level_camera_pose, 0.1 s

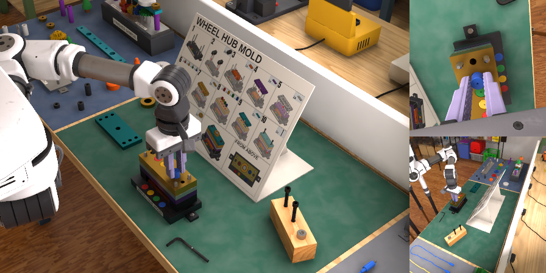R -64 876 943, 1 100 0, -80 1 -60, 17. Base. Camera 1861, 0 64 77, 100 0 0
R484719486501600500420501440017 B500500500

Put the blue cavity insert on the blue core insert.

R484720486501600500420501440000
